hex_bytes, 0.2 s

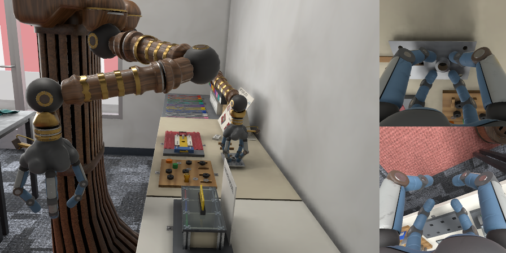R -326 446 728, 0 100 0, 93 0 37, 60, tips 0 -40 179, 40 0 179, 0 40 179, -40 0 179. L 255 608 1512, 0 100 0, 74 0 -67, 43, tips 0 31 179, 31 0 179, 0 -31 179, -32 0 179. Base. Camera 644, 2 29 96, 100 -5 0

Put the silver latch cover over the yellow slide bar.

800800800800800800B1C800800800800800800800800800800800800800800800800800800D2A8007D18017D9800802800828802827800802800800800
